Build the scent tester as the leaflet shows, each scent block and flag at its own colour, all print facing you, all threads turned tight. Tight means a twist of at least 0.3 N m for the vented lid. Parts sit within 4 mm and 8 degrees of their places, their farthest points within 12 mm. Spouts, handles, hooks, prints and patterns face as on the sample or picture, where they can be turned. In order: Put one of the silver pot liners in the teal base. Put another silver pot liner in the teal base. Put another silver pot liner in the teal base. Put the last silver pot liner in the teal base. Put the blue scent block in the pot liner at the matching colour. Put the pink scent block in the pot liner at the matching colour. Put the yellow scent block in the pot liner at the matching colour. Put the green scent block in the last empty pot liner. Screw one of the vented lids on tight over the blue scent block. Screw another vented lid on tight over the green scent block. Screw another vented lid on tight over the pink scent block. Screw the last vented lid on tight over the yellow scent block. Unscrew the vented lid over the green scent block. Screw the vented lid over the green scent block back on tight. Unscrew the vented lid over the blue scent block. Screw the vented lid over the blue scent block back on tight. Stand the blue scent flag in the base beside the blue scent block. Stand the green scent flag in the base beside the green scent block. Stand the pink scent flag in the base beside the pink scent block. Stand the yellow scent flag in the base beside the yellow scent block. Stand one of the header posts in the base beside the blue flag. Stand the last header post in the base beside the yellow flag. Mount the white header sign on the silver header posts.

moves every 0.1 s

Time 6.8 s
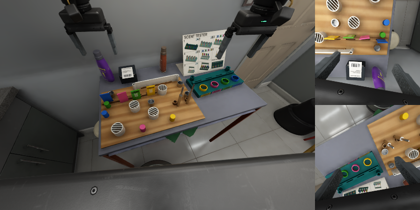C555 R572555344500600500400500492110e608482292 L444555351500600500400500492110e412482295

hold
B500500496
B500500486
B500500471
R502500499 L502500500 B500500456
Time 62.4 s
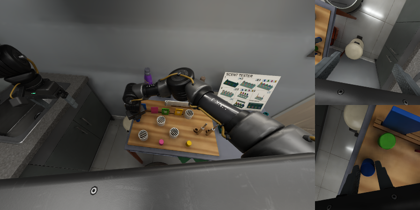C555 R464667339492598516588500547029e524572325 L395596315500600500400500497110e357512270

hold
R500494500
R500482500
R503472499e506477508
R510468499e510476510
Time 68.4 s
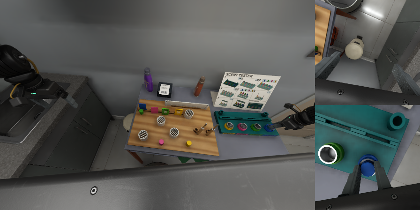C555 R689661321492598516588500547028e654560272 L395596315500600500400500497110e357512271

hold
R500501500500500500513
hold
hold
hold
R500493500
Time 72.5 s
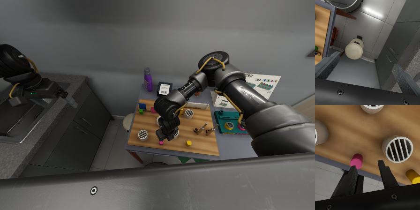C555 R511659300500600501588500547044e552563335 L395596315500600500400500497110e357512270

R483511490
R494505497500500500500
hold
hold
hold
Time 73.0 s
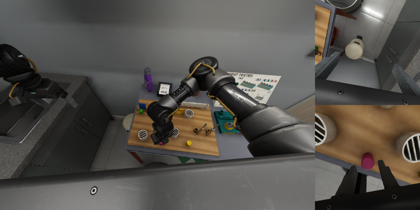C555 R506662297500600500588500547044e546566333 L395596315500600500400500497110e356512270

R500506500
R501512501
R502514501
R501512500
R500507500
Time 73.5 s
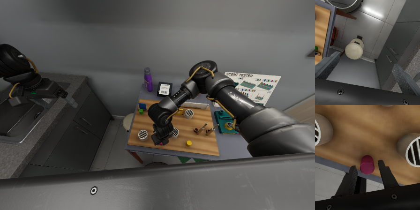C555 R506667297500600500588500547044e547570333 L395596315500600500400500497110e357512270

hold
hold
R500500500500500500460
R501500500500500500460
R501500500500500500460
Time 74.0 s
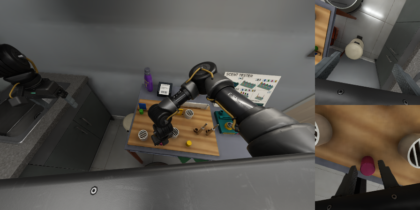C555 R506667297500600500588500547039e547571333 L395596315500600500400500497110e357512270

R500500500500500500460
hold
hold
R500498499
R501488499
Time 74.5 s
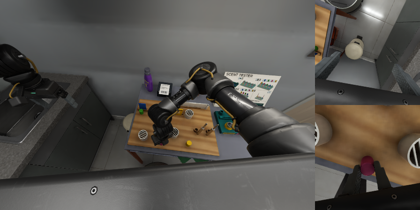C555 R506667297500600500588500547028e547571333 L395596315500600500400500497110e357512270

R501476500
R505468503
R511467507
R523469516
R534474522e543470507
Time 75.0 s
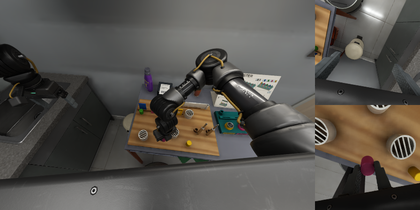C555 R511653301500600501588500547028e553558336 L395596315500600500400500497110e357512271

R543480526e556474505
R548485528e562479500
R551489528e568486495
R551491526e568487490
R552494523e564489486
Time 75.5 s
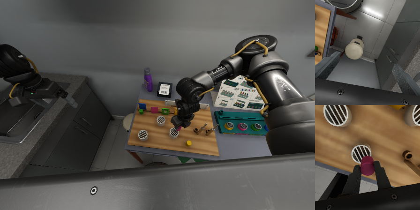C555 R534645314500600500588500547028e584548335 L395596315500600500400500497110e357512270

R552495521
R555496520
R556498518
R556498515
R557499512
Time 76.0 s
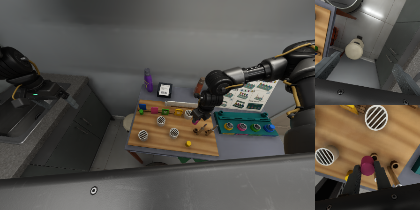C555 R562645324500600500588500547028e615547322 L395597315500600500400500497110e356513271

R556500509
R557500507
R558501505e542498459
R558502503e537499459
R557503501e532501460
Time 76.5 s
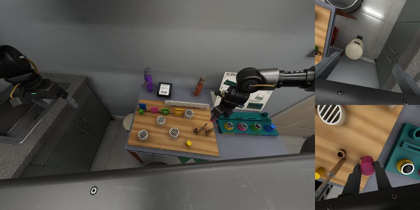C555 R591644327500600500588500547028e638545302 L395596315500600500400500497110e356512270

R558503499
R557505497e527509459
R556505496e523511461
R557506494e519508463
R557506494
